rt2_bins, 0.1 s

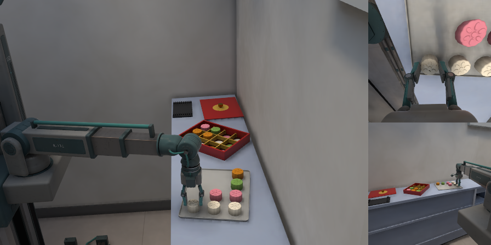R 683 -212 44, 0 0 -100, 99 -10 0, 42. Base. Camera 671 -1398 938, 0 90 -44, 100 -3 -6

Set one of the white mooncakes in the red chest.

0 130 139 137 128 128 128 147 128 128 128
